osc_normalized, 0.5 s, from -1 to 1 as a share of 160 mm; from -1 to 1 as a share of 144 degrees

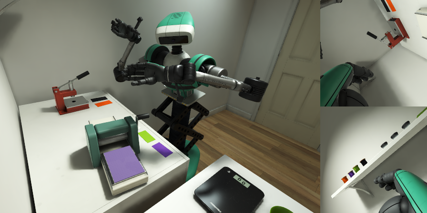R 422 -19 1280, 28 96 3, 87 -27 42, 96, tips 15 -12 123, 21 106 124, 4 106 125, -13 107 122, -28 104 102. L 563 245 1112, 97 -24 -8, 25 96 12, 96, tips 15 12 123, 21 -106 124, 4 -106 125, -12 -107 122, -28 -104 102. Camera 874 793 1325, -58 -67 -45, -78 62 7

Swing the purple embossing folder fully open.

[0.000, 0.000, 0.000, 0.000, 0.000, 0.000, -1.00, 0.000, 0.000, 0.000, 0.000, 0.000, 0.000, 0.000, 0.000, 0.000, 0.000, 0.000, 0.000, 0.000, 0.000, 0.000, 0.329, 0.546, -0.592, -0.350, 0.202, 0.164, -1.00, 0.000, 0.000, 0.000, 0.000, 0.000, 0.000, 0.000, 0.000, 0.000, 0.000, 0.000, 0.000, 0.000, 0.000, 0.000]
